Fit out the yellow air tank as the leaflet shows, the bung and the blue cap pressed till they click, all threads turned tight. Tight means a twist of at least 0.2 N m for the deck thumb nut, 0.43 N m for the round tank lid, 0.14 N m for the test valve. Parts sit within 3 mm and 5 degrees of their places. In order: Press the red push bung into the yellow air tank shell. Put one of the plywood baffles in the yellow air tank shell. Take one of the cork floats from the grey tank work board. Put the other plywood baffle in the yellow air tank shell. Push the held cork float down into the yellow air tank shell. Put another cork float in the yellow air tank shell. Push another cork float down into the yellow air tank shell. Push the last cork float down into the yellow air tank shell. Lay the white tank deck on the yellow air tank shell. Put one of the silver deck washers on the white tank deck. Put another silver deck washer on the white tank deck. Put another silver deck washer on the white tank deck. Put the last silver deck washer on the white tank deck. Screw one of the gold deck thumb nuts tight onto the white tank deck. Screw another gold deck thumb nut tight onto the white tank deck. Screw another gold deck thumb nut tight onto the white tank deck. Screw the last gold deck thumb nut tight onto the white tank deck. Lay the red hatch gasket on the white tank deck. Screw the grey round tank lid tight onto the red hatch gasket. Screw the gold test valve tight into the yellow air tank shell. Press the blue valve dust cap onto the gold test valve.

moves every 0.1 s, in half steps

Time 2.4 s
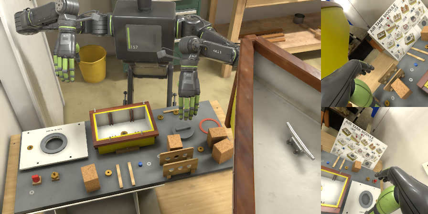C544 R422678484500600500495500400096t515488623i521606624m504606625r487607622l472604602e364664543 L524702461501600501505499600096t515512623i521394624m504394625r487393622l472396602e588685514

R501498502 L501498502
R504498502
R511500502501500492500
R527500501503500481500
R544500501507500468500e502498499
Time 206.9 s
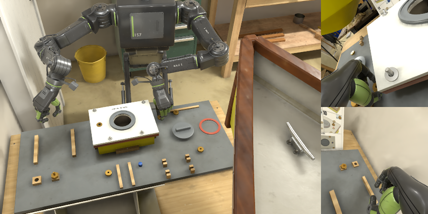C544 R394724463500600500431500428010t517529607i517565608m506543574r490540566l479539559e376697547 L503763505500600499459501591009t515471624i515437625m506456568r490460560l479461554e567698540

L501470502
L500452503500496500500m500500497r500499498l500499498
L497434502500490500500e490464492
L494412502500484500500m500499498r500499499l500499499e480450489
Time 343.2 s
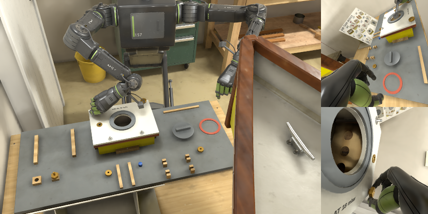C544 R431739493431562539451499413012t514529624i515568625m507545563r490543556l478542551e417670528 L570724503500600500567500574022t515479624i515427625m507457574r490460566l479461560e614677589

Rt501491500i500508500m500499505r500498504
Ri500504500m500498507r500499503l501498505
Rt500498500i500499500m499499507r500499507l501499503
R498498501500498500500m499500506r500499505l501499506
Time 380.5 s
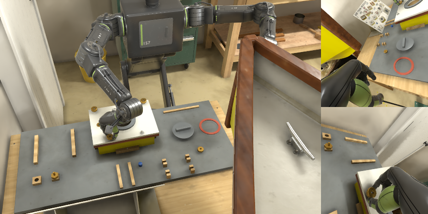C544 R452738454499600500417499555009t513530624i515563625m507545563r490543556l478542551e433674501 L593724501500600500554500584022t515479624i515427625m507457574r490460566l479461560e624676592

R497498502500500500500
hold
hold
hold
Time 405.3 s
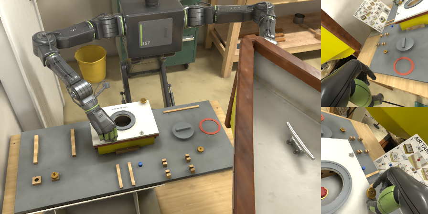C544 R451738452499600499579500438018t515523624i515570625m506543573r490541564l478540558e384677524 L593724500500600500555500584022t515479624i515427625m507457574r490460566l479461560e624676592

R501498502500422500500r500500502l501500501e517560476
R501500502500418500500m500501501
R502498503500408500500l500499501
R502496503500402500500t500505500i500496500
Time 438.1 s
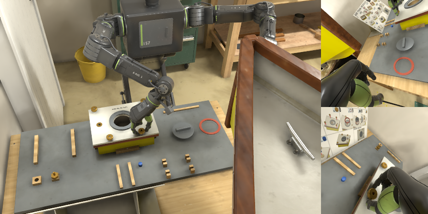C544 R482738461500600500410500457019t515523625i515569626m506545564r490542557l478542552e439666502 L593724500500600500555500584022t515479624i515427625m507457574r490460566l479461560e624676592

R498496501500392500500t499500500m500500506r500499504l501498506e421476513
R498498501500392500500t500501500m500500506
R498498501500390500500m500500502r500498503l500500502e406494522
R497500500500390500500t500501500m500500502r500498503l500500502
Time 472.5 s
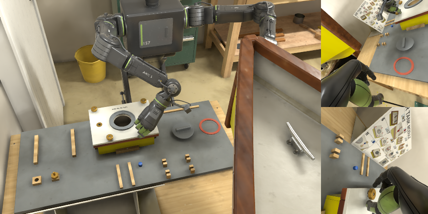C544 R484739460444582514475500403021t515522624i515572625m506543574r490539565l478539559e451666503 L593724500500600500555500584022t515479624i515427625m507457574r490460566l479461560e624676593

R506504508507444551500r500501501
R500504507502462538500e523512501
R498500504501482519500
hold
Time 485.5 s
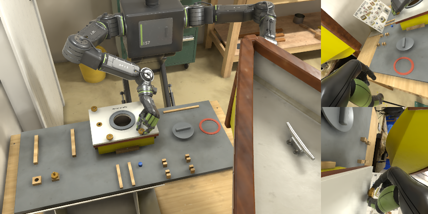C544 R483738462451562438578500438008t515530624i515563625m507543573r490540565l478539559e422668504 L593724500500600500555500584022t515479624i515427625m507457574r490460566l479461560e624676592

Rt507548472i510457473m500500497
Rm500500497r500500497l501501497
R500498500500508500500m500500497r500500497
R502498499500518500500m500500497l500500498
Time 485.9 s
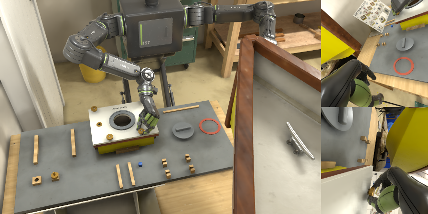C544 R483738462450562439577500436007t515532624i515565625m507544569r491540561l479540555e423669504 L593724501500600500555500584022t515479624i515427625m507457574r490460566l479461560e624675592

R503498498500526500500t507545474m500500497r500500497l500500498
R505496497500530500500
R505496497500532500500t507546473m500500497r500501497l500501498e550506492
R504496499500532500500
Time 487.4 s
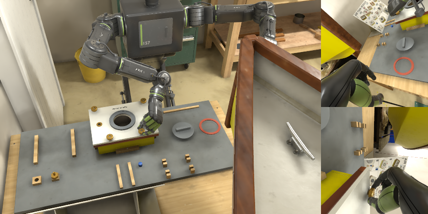C544 R484738462431562463547500412010t513530625i517564624m507545562r490543556l478541551e438672501 L593724500500600500555500584022t515479624i515427625m507457574r490460566l479461560e624676593

Rt500497499i499504500
Rt501491499i500508500m500499503r500499502l500499501
Ri499509501m500499507r500497503l500499504
R497498502t501495500i499504501m500498507r500498506l500499503
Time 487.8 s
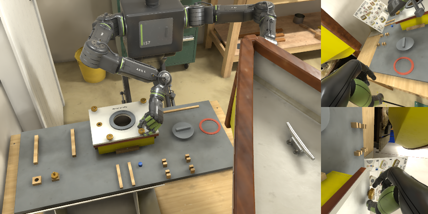C544 R484738462430562464547500412019t514523624i516570624m507544564r490542557l478541552e438672501 L593724500500600500554500584022t515479624i515427625m507457574r490460566l479461560e624676593

Rt501500501i500499501m499500506r500499504l501499505
R497498502500498500500t501502501i500497500m499500505l501499504
R498498504499492498500r500500502l501499504
R498498504499484498500r500500502l500500502
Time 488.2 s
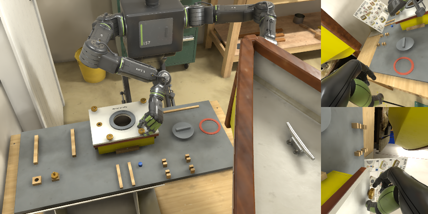C544 R484738462432562462549500413020t515522625i515571625m506543573r490540562l479539558e437672501 L593724500500600500555500584022t515479624i515427625m507457574r490460566l479461560e624675592

R495498503500478500500m500501501r500500502
R495498503500482500500r500500502l500500501e481488504
R497498502500490500500r500500502
Rr500500502
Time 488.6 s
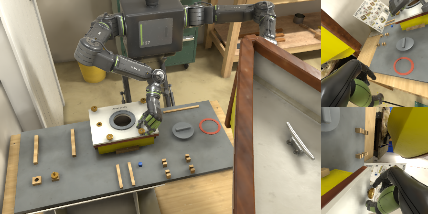C544 R484738462437562454559500419020t515522625i515571625m506544574r490540565l479539560e433670501 L593724500500600500555500584022t515479624i515427625m507457574r490460566l479461560e624675592

hold
hold
hold
R496498501
R496498501497502500500t500506500i500495500
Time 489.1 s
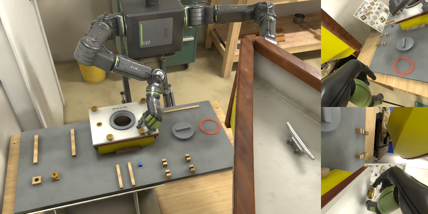C544 R484738462437562454559500420020t515522625i515571625m506544574r490540566l479539560e433670502 L593724500500600500555500584022t515479624i515427625m507457574r490460566l479461560e624675592

hold
Rt500506500i500495500
Rt500505500i500495500
Rt500505500i500495500
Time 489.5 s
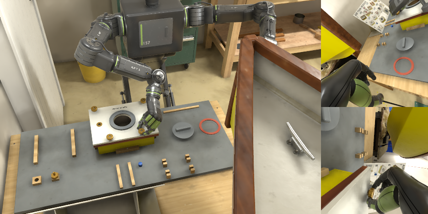C544 R484738462436562453559499419011t515528625i515566626m506544574r490540566l479539560e433670501 L593724500500600500555500584022t515479624i515427625m507457574r490460566l479461560e624675592

Rt500502499i500499499
Rt502520493i503481493m500500499r500500499l500500499
R497498500t504537483i506465483m500500497r500500497l501500497
Rt506547473i509456473
R500498500500508500500m500500497r500500497l501500497
R502498499500516500500t507546473i509456473m500500497r500500497
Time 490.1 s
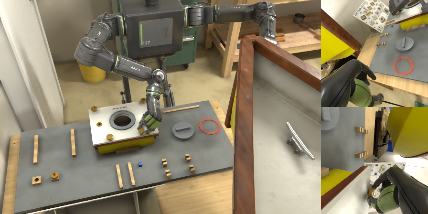C544 R484738462435562455557499418007t515532624i516564625m506544571r490540563l479539557e434670501 L593724501500600500555500584022t515479624i515427625m507457574r490460566l479461560e624675592

R502498499500524500500m500500497r500500497l500500498
R503496498500528500500m500500497r500500497l500500498
R503496498500528500500
R502496499500524500500m500500497r500501497l500501498
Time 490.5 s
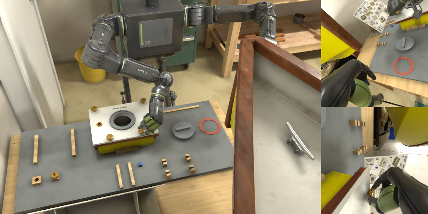C544 R484738462428562468541500409008t514531624i516563624m506544567r491540559l479539554e440673501 L593724500500600500555500584022t515479624i515427625m507457574r490460566l479461560e624675592

R500496500500516500500
Rt509546472i509457473m500500497l500501498
Rm500501498r499501499
hold
hold
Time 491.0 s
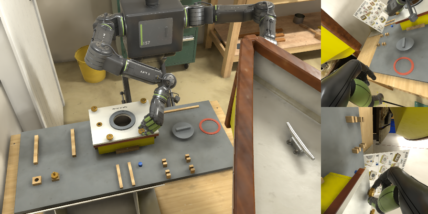C544 R484738462426562472535500406008t513531624i516563624m506545563r490542557l478541552e442674500 L593724500500600500555500584022t515479624i515427625m507457574r490460566l479461560e624675593

R501496502t507537483i506465483r500501499l500501499
Rt502513496i502487496r500501500l500501500
Rt500499500i500501500r500499500l500500501
Rt500498499i500504500l500499501
Rt500497499i499505500
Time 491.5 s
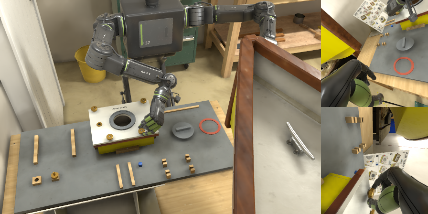C544 R485738462426561473535500406013t513528624i516566624m506545563r490541557l478541552e443674500 L593724500500600500555500584022t515479624i515427625m507457574r490460566l479461560e624675593

Rt501489500i499511501m500499505r500499504l500500502
Rt501490500i499508501m500500506l500500503
Rt502495500i500502500m500500506r500501505l501499503
R496496501500500497500t501500500i500498500m500500505r500500505l501500502
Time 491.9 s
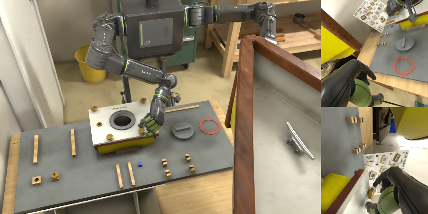C544 R485738462426562473534500406025t515519624i515573625m506544570r490541562l478540555e443674500 L593724500500600500555500584022t515479624i515427625m507457574r490460566l479461560e624675593

R496488501501500494500t501502500m500499505r500500504l501498503
R496478501504500488500m500500502
R496472501511500473500m500500502r500500502l500499503e455480505
R493466500516500460500
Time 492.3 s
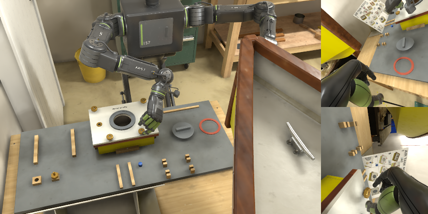C544 R485734462436573476534500406023t515520624i515573625m506544574r490540566l478538559e437671501 L593724500500600500555500584022t515479624i515427625m507457574r490460566l479461560e624675592

R490464500515500455500
R490466500515500458500
R493474500512500465500
R496480501509500474500
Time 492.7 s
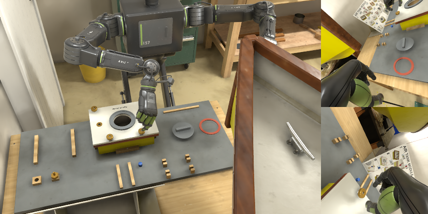C544 R484729462459590485534499406023t515520624i515573625m506544574r490540566l478539559e421670503 L593724500500600500555500584022t515479624i515427625m507457574r490460566l479461560e624675592

R497490500505500487500
R498496501
hold
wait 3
R497498502
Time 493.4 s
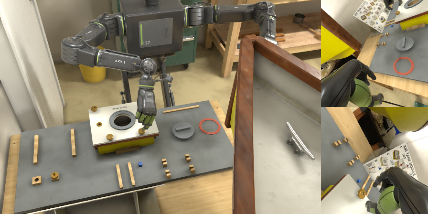C544 R484728462463592486534500406023t515520624i515573625m506544574r490540566l478539559e419671504 L593724500500600500555500584022t515479624i515427625m507457574r490460566l479461560e624675593

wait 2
Ri500501500
Rt500497501i500505501
Rt499487502i499516502
Rt500476501i500524500
Rt500473498i500525497
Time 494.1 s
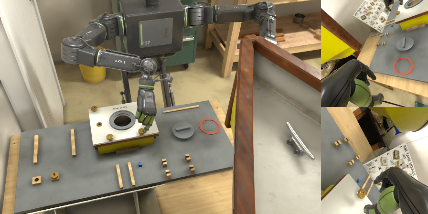C544 R484728462463592486534500406045t514507626i515589627m506544574r490540566l478539559e418671504 L593724500500600500555500584022t515479624i515427625m507457574r490460566l479461560e624675593

Rt501481497i501516497
hold
hold
hold
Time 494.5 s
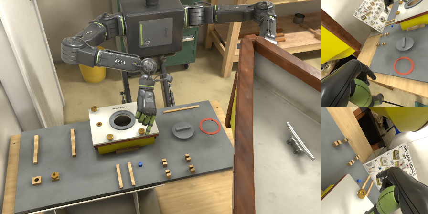C544 R484728462463592486534500406072t515488623i515605624m506544574r490540566l478539559e418671504 L593724500500600500555500584022t515479624i515427625m507457574r490460566l479461560e624675593

R520508508500496497500t500505501i500495501 L519498513500494500500
R547518516503492493500t500515501i500489501e530504491 L544496528500488500500
R575526523503486491500t500515500i500486501 L562496537500480500500
R590528528504480488500t500512495i500487493 L569496540500476500500
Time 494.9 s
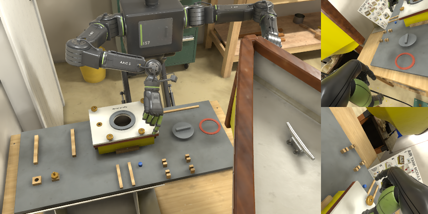C544 R494732464467593485540500408053t516501624i516594625m506544574r490540566l478539559e424672502 L601724505500600500547500588022t515479624i515427625m507457574r490460566l479461560e625678600

R598534529507478485500t500510489i500487486 L558496535500482500500
R600536528509476484500t500511484i500489484e558526489 L543496526500490500500
R597536527509476484500t501511487i501490489 L521496512
R598536529509476484500t501512493i501490496
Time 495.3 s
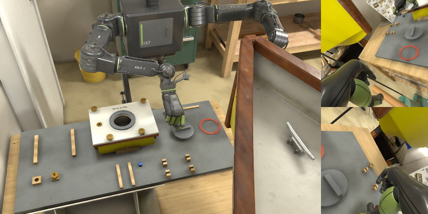C544 R516740470480597486555500416030t516516609i516577608m506544574r490540566l478539559e437678500 L611724511499600500539501592022t515479624i515427625m507457574r490460566l479461560e625681606

R600536528510476486500t501510497
R600534528510476486500t500503499i501495500e566536500 L497498502
R600536528510476486500i501496500e567534505
R600534528510476486500t500499500e567536509
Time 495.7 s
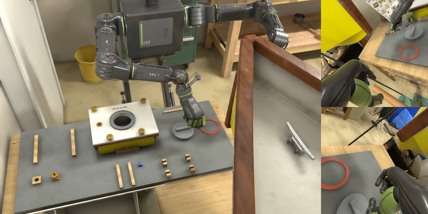C544 R539748476491599492569500428018t517523606i517568608m506544574r490540566l478539559e451686500 L611724511500600500539500592022t515479624i515427625m507457574r490460566l479461560e625680607

R596536526511476488500t500503500i500498500e565540513
R586528523509478489500
R569524518507484493500t500501500i500498500
R552516515505490494500t501505499i501494498m500500498r500500498l501501499
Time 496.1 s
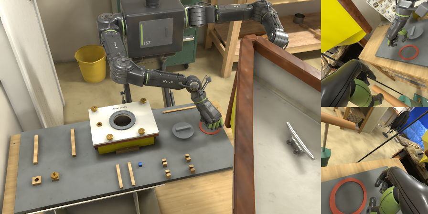C544 R559755482498600498579500439015t517525606i517566608m506544574r490540566l478539559e464694503 L611724511500600500539500592022t515479624i515427625m507457574r490460566l479461560e625681606

R534510510t500501499i500498499m500500499r500500499l501500500e532530514
R523506508t500501500i499502500m500500501r500500501e524528513
R511504505i499504501m500500501r500500501l500500501
Rt500500501
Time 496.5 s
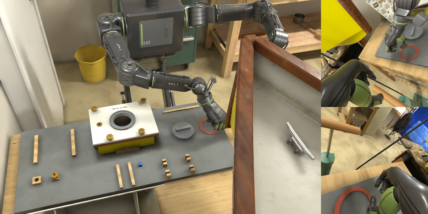C544 R565758483500600500580500441013t517527606i517566607m506544574r490540566l479539559e469698506 L611724511500600500539500592022t515479624i515427625m507457574r490460566l479461560e625680606

hold
hold
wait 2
R497496500
hold
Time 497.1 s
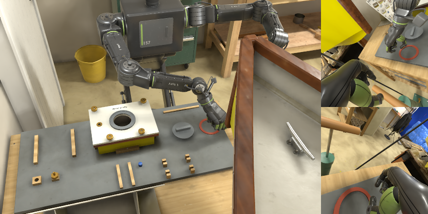C544 R565758483500600500580500441013t517527606i517567607m506544574r490540566l479539560e469698506 L611724511500600500539500592022t515479624i515427625m507457574r490460566l479461560e625680606

hold
hold
R505510504e510520508
R513526505e517536515
R515534507e521536517
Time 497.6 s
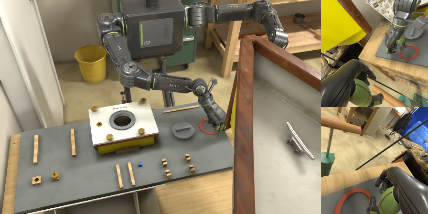C544 R567760483500600500580500441013t517527606i517567607m506544574r490540566l479539560e471702507 L611724511500600500539500592022t515479624i515427625m507457574r490460566l479461560e625681606

R508532504
R502526503
R500520503
R498512501
